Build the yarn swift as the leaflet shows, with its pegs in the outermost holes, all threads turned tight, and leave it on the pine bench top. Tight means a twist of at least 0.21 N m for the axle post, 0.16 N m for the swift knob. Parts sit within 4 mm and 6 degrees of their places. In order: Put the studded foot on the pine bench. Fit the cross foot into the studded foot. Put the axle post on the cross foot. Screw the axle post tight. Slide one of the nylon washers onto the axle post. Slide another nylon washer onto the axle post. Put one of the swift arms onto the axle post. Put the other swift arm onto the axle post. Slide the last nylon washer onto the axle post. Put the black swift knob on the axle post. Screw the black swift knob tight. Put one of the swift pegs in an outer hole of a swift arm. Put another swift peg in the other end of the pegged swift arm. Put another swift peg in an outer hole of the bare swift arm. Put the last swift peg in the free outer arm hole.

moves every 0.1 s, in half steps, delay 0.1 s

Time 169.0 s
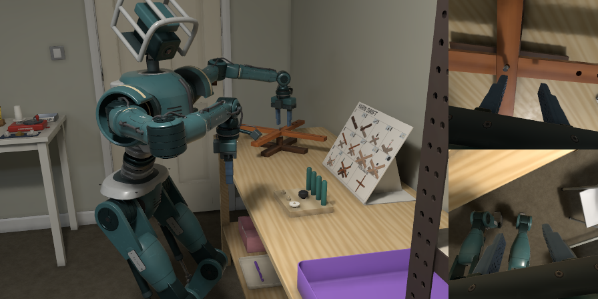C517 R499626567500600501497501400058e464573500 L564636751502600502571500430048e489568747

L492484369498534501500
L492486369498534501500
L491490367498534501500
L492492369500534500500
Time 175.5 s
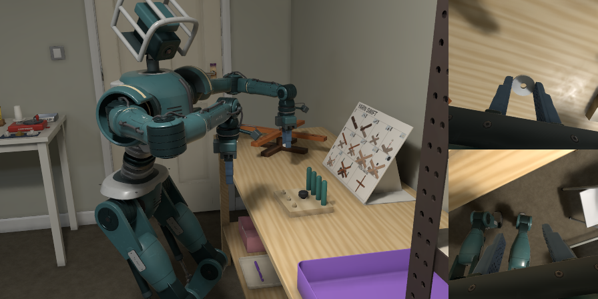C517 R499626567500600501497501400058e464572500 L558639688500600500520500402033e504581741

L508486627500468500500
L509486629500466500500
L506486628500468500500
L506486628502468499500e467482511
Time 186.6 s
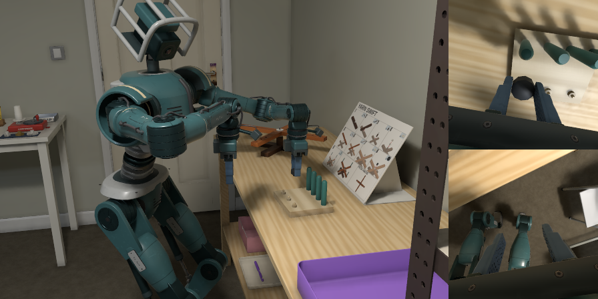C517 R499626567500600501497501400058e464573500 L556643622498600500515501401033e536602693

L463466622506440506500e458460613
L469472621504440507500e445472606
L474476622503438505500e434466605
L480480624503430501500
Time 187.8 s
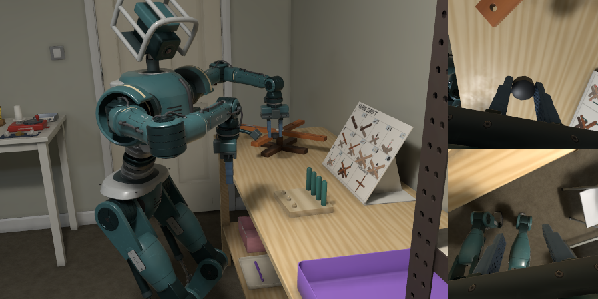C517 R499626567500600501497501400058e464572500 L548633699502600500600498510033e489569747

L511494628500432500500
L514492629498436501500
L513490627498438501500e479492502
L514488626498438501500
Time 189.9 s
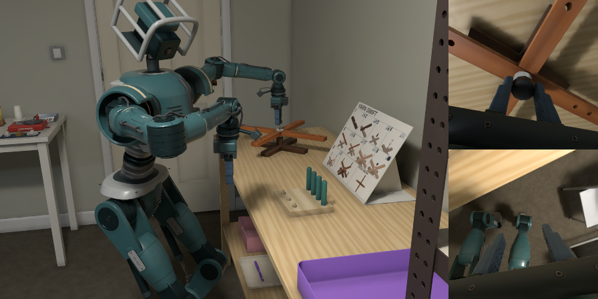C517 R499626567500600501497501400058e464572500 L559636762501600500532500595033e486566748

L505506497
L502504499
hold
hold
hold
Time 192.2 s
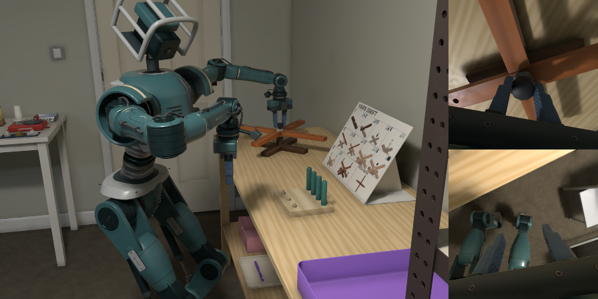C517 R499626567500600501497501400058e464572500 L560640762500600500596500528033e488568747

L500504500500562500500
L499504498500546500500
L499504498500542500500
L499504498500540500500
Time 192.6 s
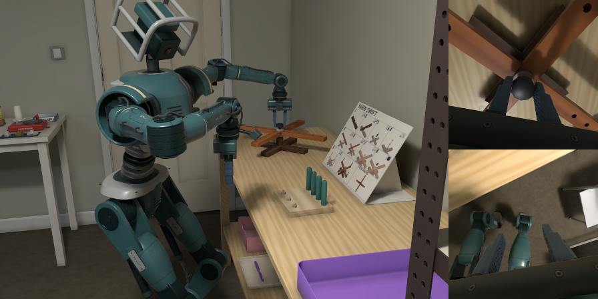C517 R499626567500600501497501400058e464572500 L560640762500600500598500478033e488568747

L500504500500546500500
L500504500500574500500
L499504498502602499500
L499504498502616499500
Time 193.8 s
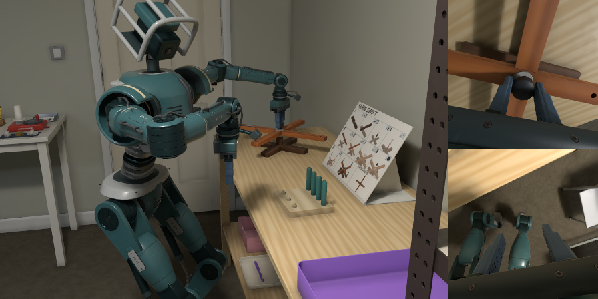C517 R499626567500600501497501400058e464572500 L561640761500600499434499424033e488569748

L498504501503622501500
L498504501502622499500
L498504501502622499500
L498504501502620499500
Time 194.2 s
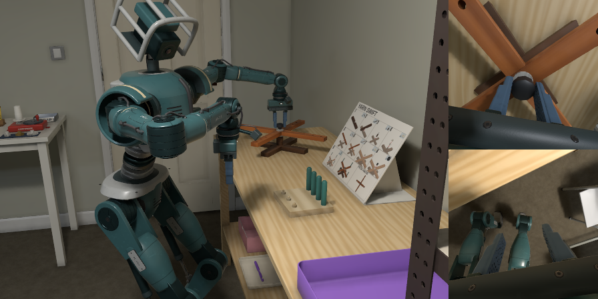C517 R499626567500600501497501400058e464572500 L560640761499600500400499501033e488569748

L499504503502620499500
L499504503502620499500
L499504503502614499500
L500504500500574500500
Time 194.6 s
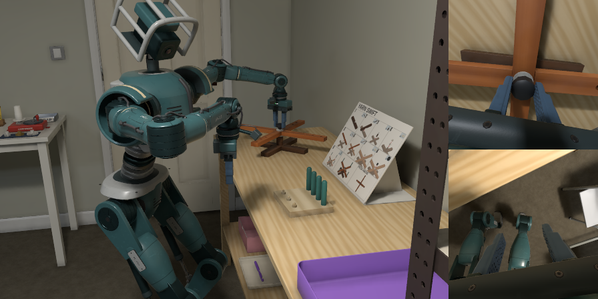C517 R499626567500600501497501400058e464572500 L560640761500600500435500576033e488569748

L500504500500532500500
hold
hold
L500504500500500500510
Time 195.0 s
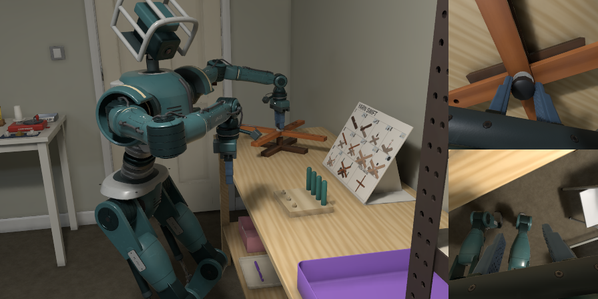C517 R499626567500600501497501400058e464572500 L560640762500600500463500593033e488569748

L500504500500500500509
hold
hold
L500500500500492500500
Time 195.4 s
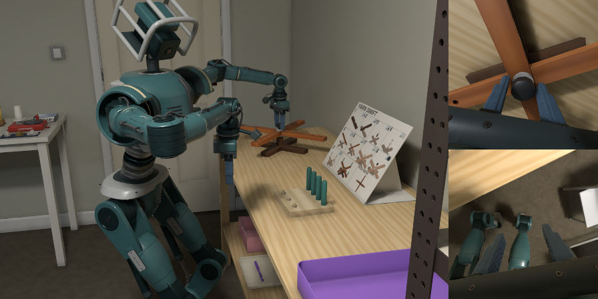C517 R499626567500600501497501400058e464572500 L560641762500600500463500593042e488569748

L500500500500452500500
L500500500500408500500
L500498500500384500500e501508502
L500496500500378500500
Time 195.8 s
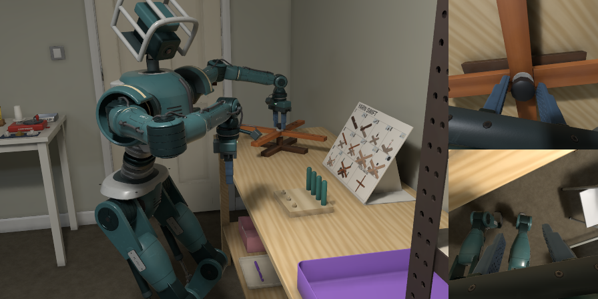C517 R499626567500600501497501400058e464572500 L560641762500600500436500576042e488569748

L502498499499378498500
L500500500497380499500
L500500500498378501500
L501500502498376501500
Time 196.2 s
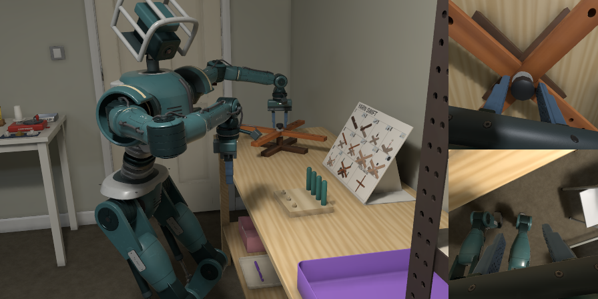C517 R499626567500600501497501400058e464572500 L560640761500600500400500501042e488570748

L502502499500378500500
L500500500500378500500
L500500500500378500500
L501500502500380500500
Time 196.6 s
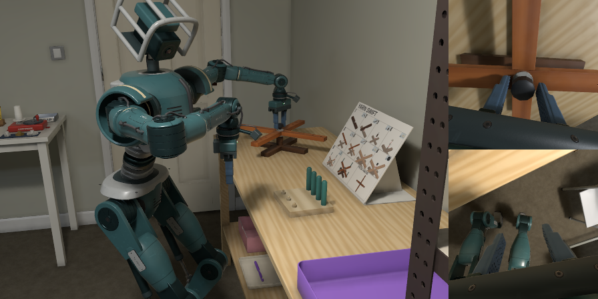C517 R499626567500600501497501400058e464572500 L560640761500600500436500423042e488569748

L500500500499378498500
L500500500497378499500
L500500500498378501500
L500500500498378501500
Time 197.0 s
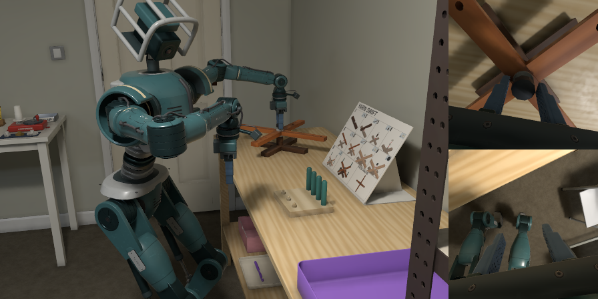C517 R499626567500600501497501400058e464572500 L560640762500600500517500401042e488569748

L500500500500378500500
L500500500500378500500
L500500500500378500500
L500500500499378498500
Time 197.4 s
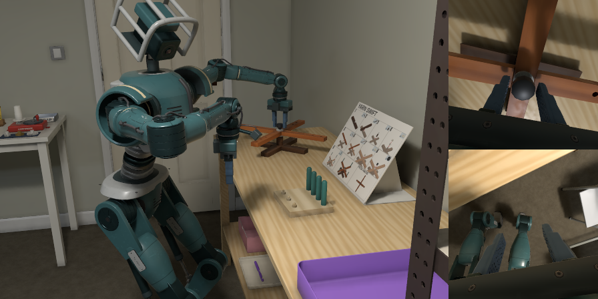C517 R499626567500600501497501400058e464572500 L560640762500600500586500450042e488568747

L500500500499378498500e496504502
L500500500500378500500
L500500500498378501500
L498500501498378501500
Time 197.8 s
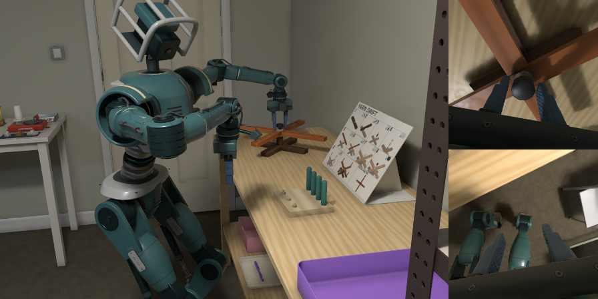C517 R499626567500600501497501400058e464573500 L561640762500600500594500533042e488569748

L500500500499380498500
L500500500500386500460
L500500500500426500460
L500500500500470500460
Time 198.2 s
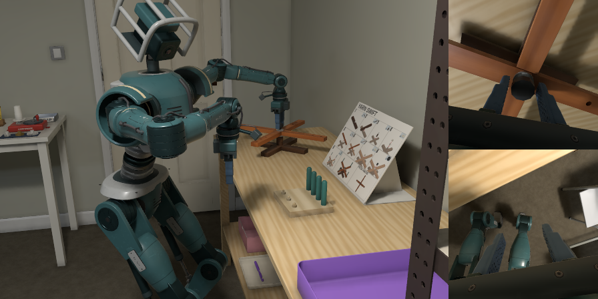C517 R499626567500600501497501400058e464573500 L560640762500600500537500593041e488568747

hold
L500500500500508500500
L500500500500548500500
L500500500500594500500
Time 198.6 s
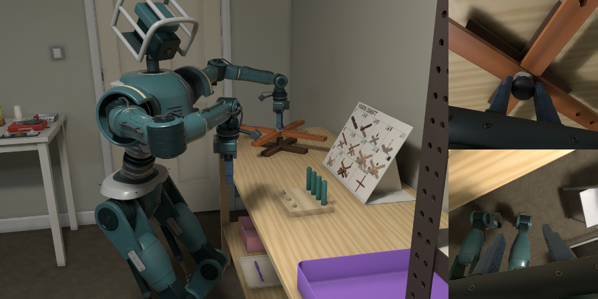C517 R499626567500600501497501400058e464573500 L560640762500600500526500596033e488568747

L500500500500616500500
L500502500502622499500
L500502500502624499500
L500502500502624499500
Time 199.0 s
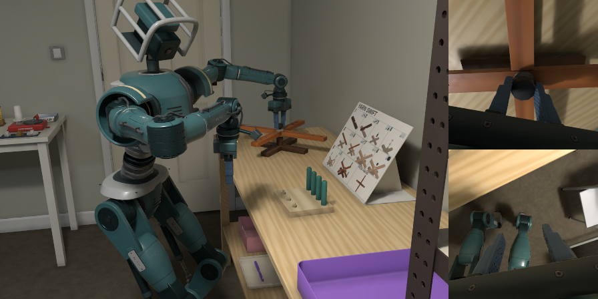C517 R499626567500600501497501400058e464573500 L560641762500600500584500554033e488568747

L500502500502622499500
L500502500502622499500
L500502500500622500500
L500502500500622500500
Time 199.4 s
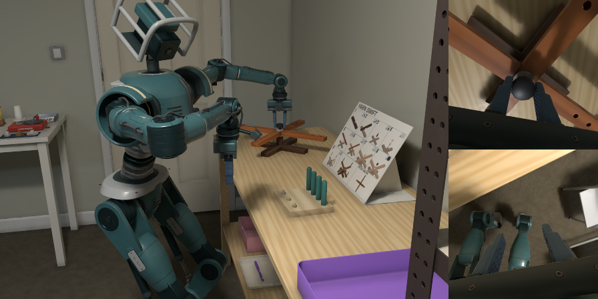C517 R499626567500600501497501400058e464573500 L560641762500600500595500469033e488568747

L500502500500622500500
L500502500502624499500
L498502501502624499500
L498502501502622499500
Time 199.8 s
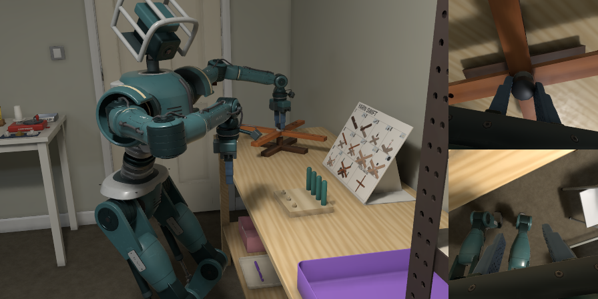C517 R499626567500600501497501400058e464573500 L561641762500600499538499407033e488569747

L498502501503624501500
L498502501503624501500e496508502
L498502501503622501500
L498502501503620501500
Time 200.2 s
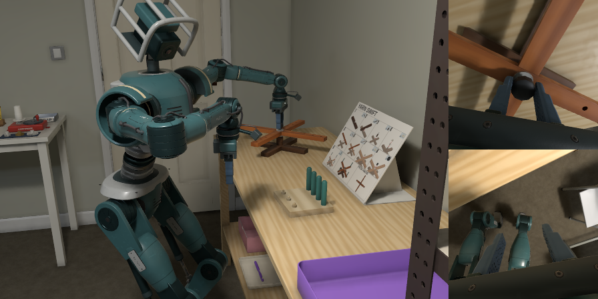C517 R499626567500600501497501400058e464572500 L560641762500600499453499412033e488569748

L498502501503622501500
L498502501502622499500
L498502501502624499500
L498502501502624499500
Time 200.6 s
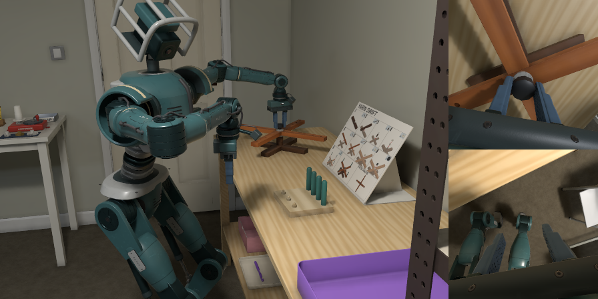C517 R499626567500600501497501400058e464572500 L560641762499600500402499478033e488570748

L501502502502622499500
L501502502502622499500
L500502500502622499500
L500502500500614500500
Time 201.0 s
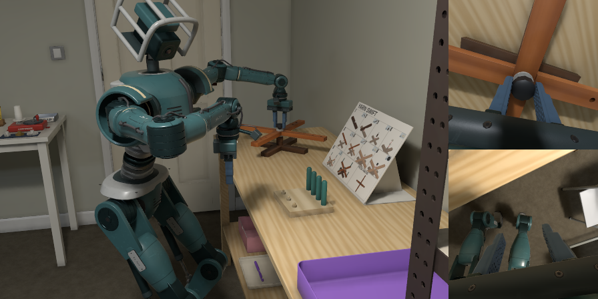C517 R499626567500600501497501400058e464572500 L560641762500600500421500561033e488570748

L500502500500576500500
L500502500500530500500
hold
hold
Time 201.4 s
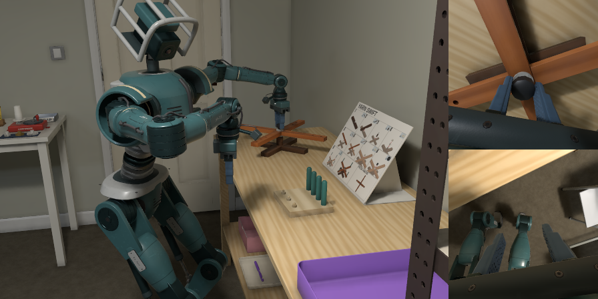C517 R499626567500600501497501400058e464572500 L560641762500600500464500593033e488569748

L500502500500500500510
L500502500500500500509
hold
hold
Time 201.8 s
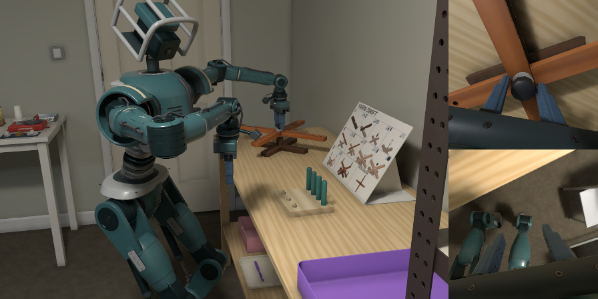C517 R499626567500600501497501400058e464572500 L560641762500600500465500594042e488570748

L500498500500492500500
L500498500500450500500
L500498500500406500500
L500500500500384500500
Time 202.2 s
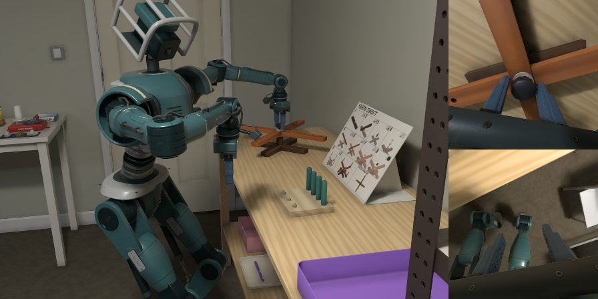C517 R499626567500600501497501400058e464572500 L560641762500600500452500588042e488569748

L500500500499380498500
L500500500499378498500
L500498500498376501500
L500500500498378501500e498508501
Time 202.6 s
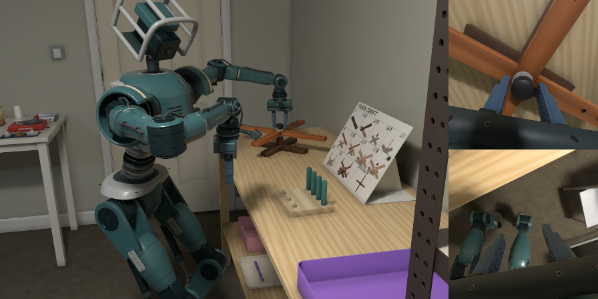C517 R499626567500600501497501400058e464572500 L560641762500600500403500523042e488569748

L500500500500380500500
L502500499500378500500
L500500500500378500500
L500500500499378498500
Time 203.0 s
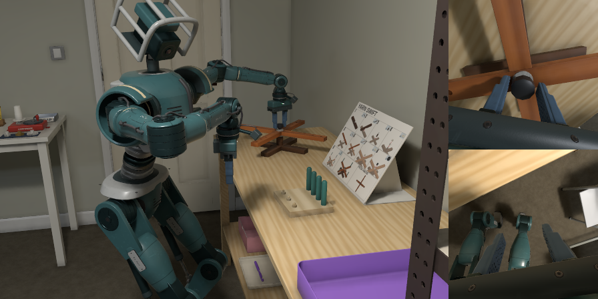C517 R499626567500600501497501400058e464572500 L560641762500600500420500440042e488570748

L500500500499378498500
L500500500498378501500
L500500500498378501500
L500500500498376501500
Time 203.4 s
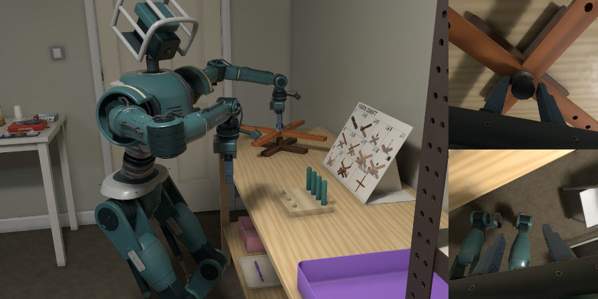C517 R499626567500600501497501400058e464572500 L560641762500600500493500400042e488569748

L500500500499378498500
L500500500500378500500
L500500500500378500500
L500500500500378500500
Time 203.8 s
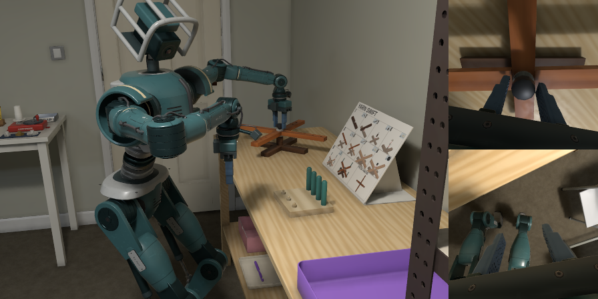C517 R499626567500600501497501400058e464572500 L560641762500600500572500431042e488569748

L500500500499378498500
L500500500499376498500
L500500500497378499500
L500500500498378501500
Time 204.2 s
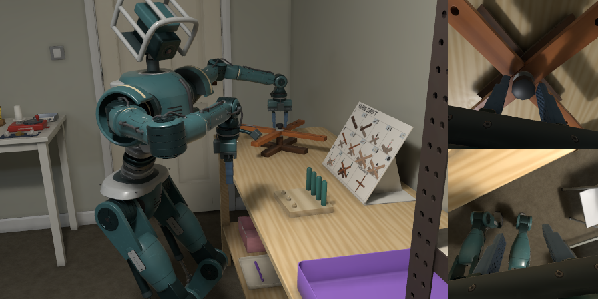C517 R499626567500600501497501400058e464572500 L560641762500600500599500511042e488568747

L501500502500380500500e498506501
L500500500500378500500
L500500500500384500460
L500500500500426500460
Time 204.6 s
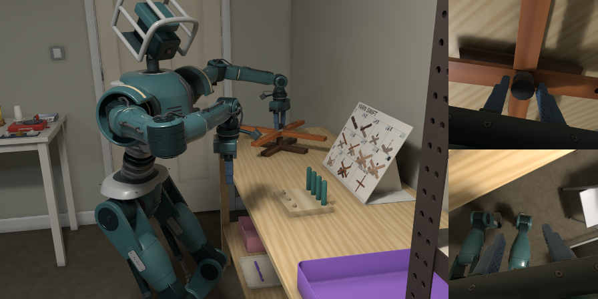C517 R499626567500600501497501400058e464572500 L560641762500600500556500583042e488569748

L500500500500470500460
L500500500
L500500500500508500500
L500500500500550500500
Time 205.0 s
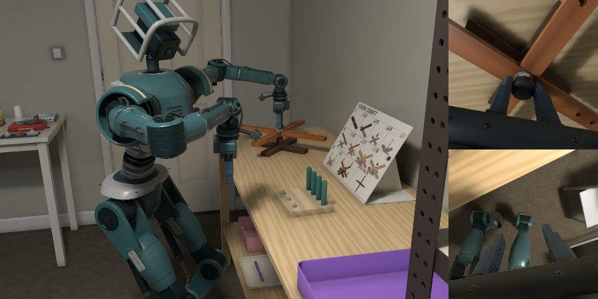C517 R499626567500600501497501400058e464572500 L560641762500600500526500597032e488569747

L500500500500594500500
L500502500500616500500
L500502500500620500500
L500502500500622500500
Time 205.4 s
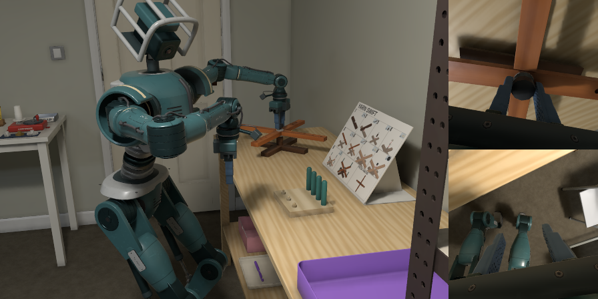C517 R499626567500600501497501400058e464572500 L560641762500600500572500569032e488569747

L500502500500624500500
L499502498502622499500
L499502498502622499500
L500502500500622500500
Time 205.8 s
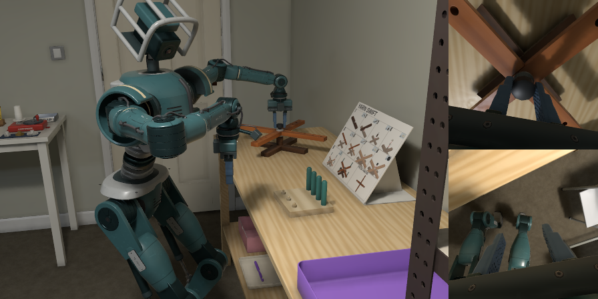C517 R499626567500600501497501400058e464572500 L560641762500600500599500490032e488569747

L500502500501622502500
L500502500502622499500
L500502500502622499500
L498502501503622501500
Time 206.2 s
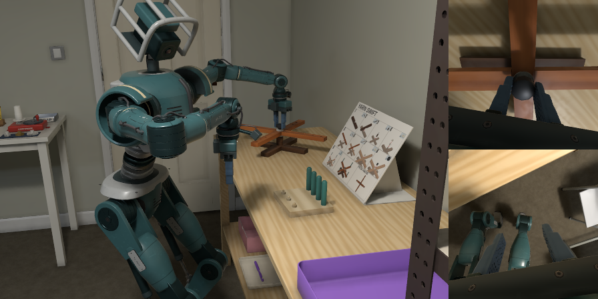C517 R499626567500600501497501400058e464572500 L560641762500600499557499418032e488569747

L498502501501622502500
L498502501503622501500
L498502501503622501500
L498502501503622501500
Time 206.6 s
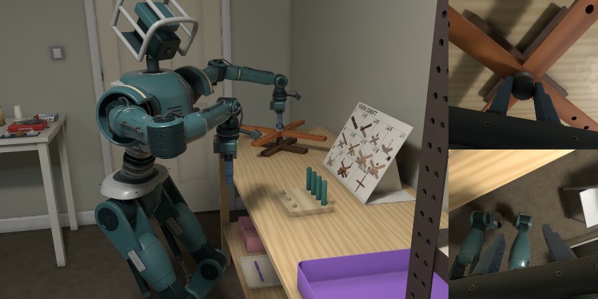C517 R499626567500600501497501400058e464572500 L560641762500600499474499404032e489569747

L498502501502622499500e496504502
L498502501502622499500
L500502500502622499500
L501502502502624499500
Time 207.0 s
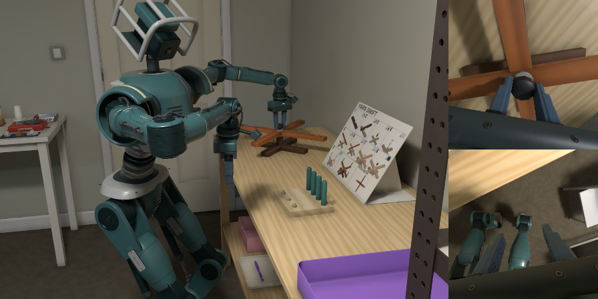C517 R499626567500600501497501400058e464572500 L560641762499600499409499458032e489570747

L501502502502622499500
L501502502501622497500
L501502502501622497500
L501502502502622499500
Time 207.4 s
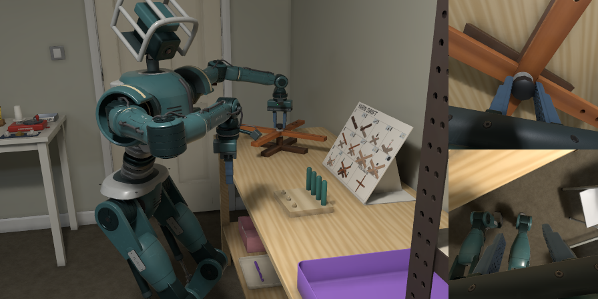C517 R499626567500600501497501400058e464572500 L560641762499600500409499542032e489570747

L501502502500616500500
L500502500500574500500
hold
hold
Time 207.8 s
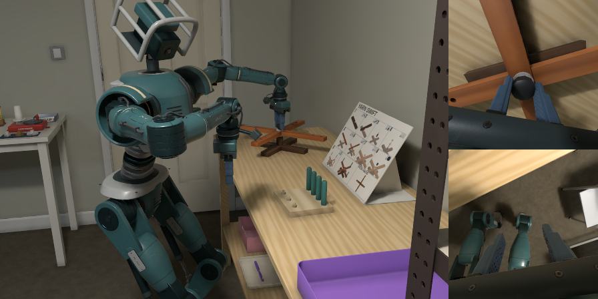C517 R499626567500600501497501400058e464572500 L560641762499600500462500592032e488570747

hold
L500502500499500498510
hold
L501502502500500500500
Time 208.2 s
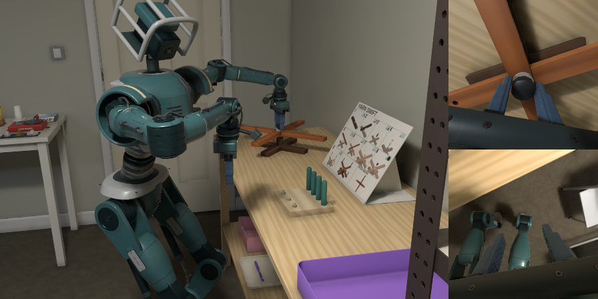C517 R499626567500600501497501400058e464572500 L560641762500600500464500593040e488569748

hold
L500498500500474500500
L500498500500428500500
L500498500500392500500
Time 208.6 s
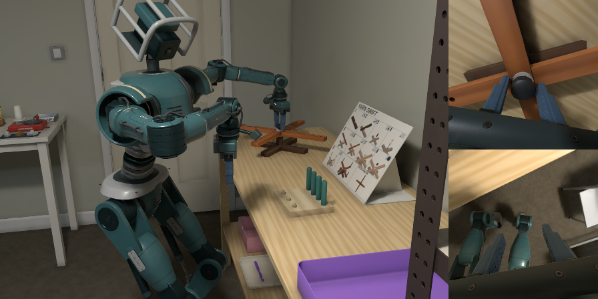C517 R499626567500600501497501400058e464572500 L560641762500600500452500588042e488569748

L500500500500380500500
L500500500499378498500e496504502
L500500500499378498500
L502498499498378501500
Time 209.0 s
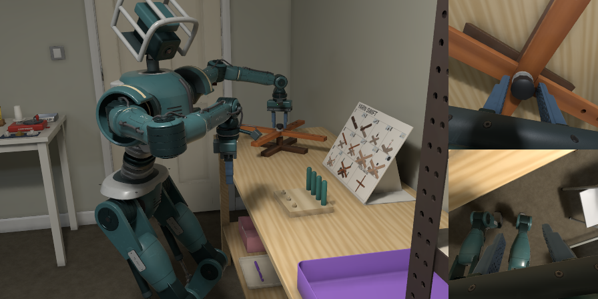C517 R499626567500600501497501400058e464572500 L560641762500600500402500522042e488569748

L500500500498378501500
L500500500500378500500
L500500500500380500500
L499500498500378500500
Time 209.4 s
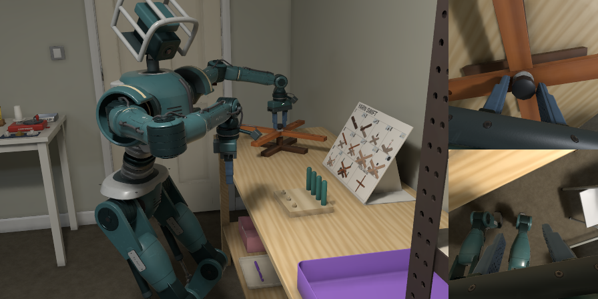C517 R499626567500600501497501400058e464572500 L560641762500600500420500439042e488569748

L500500500499380498500
L500500500499380498500
L500500500498378501500
L500500500498376501500
